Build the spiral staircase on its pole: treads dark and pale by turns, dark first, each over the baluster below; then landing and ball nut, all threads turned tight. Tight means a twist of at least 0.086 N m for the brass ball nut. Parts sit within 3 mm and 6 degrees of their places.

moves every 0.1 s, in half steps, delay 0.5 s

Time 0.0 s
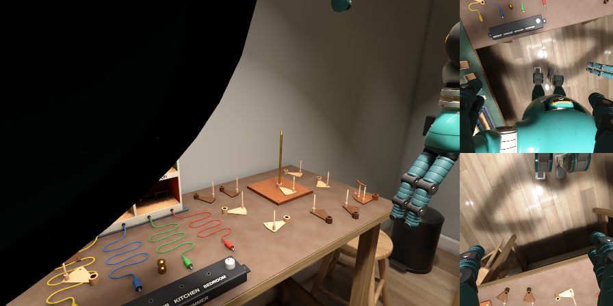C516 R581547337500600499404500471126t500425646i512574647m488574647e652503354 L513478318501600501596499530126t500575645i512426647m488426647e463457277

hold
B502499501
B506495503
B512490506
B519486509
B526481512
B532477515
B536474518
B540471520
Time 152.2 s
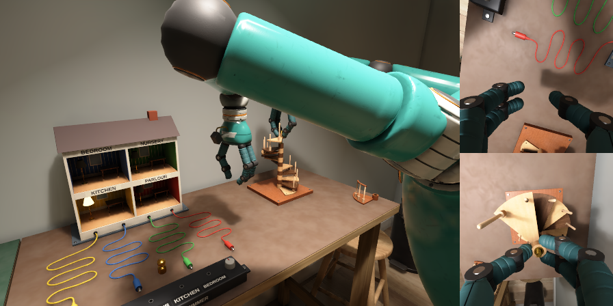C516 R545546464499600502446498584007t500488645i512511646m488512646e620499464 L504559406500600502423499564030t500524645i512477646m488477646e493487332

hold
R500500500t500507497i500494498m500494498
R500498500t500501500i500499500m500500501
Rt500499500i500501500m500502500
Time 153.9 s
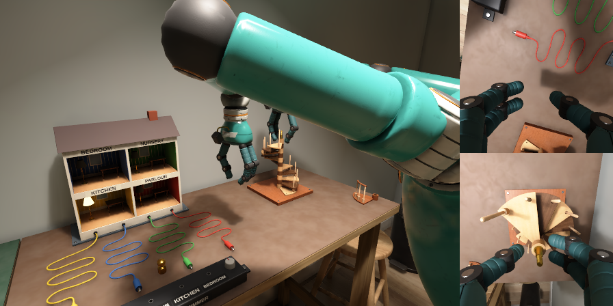C516 R545548464499600502443498582030t500476645i512523646m488523646e620501465 L505559406500600502423499564035t500527645i512475646m488475646e493487332

R598536561e599514551 L616498539500518500500e538470589
R609534539501500498500e611516546 L616498537501520498500e545472591
R613538520e614522539 L616500537501522498500
R615538512499500498500e619520528 L616498539501522498500
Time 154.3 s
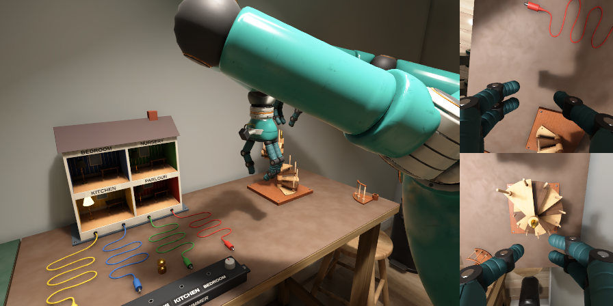C516 R551535470498600502443497582030t500476645i512523646m488523646e623495465 L524558413500600501429499570042t500530645i512472646m488471646e495483343

R616538510e616514516 L616498539501522498500
R619538509e619516507 L616500537500522500500
R617536508498500499500e620516497 L614506537500522500500
R617536508e617510485 L614514539501522498500
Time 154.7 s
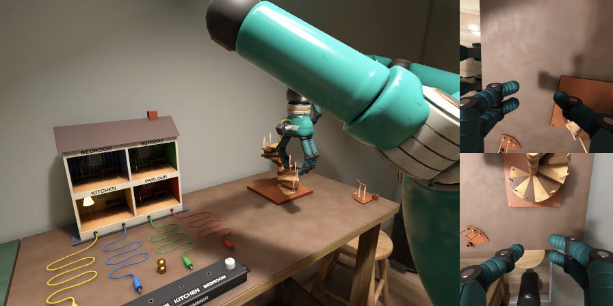C516 R573542481499600502443498582030t500476645i512523646m488523646e644497475 L550558421500600501440499580042t500530645i512471646m488471646e504476363

R616536510499500498500e614508476 L612524538501520498500
R614536510e606504467 L609536535501520498500
R600530507498500499500e591496463 L605546534502518499500
R578524505e566498468 L601554533502516501500
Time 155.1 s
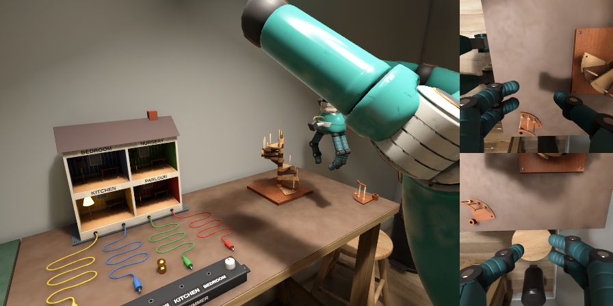C516 R598550483499600501443499582030t500476645i512523646m488523646e670501479 L575558430500600501454499589042t500530645i512471646m488471646e519473383

R539512503 L595554533500512500500
R510506501 L581550529501510498500
L561536521
L540524512502502499500
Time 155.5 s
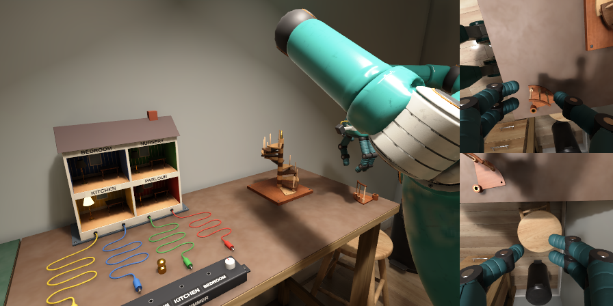C516 R623558485500600500443500582030t500476645i512523646m488523646e695503474 L600565437501600500468500595042t500530645i512471646m488471646e538476400

L519512506500502500500
hold
hold
hold
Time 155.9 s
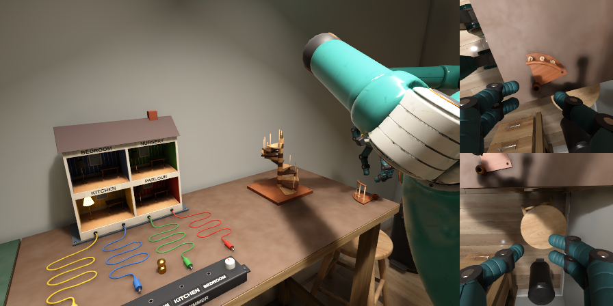C516 R631560486500600500443500582030t500476645i512523646m488523646e704503470 L619576444501600500477500597042t500530645i512471646m488471646e557486411

hold
L498526501t500495500i500505500m500504500
L498550501502500501500
L500556500t500495500
